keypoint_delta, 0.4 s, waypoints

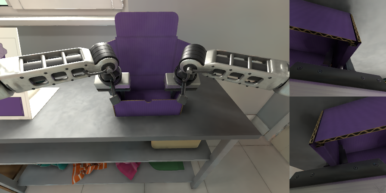R 124 329 406, -1 91 41, -100 0 -3, 9. L -106 324 396, -1 91 41, -100 0 -3, 26. Base. Head -9 40. Camera 353, 0 64 77, 100 0 0

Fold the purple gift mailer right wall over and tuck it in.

R491501497493499501511499503 L495421463495501499507501499 B500500500
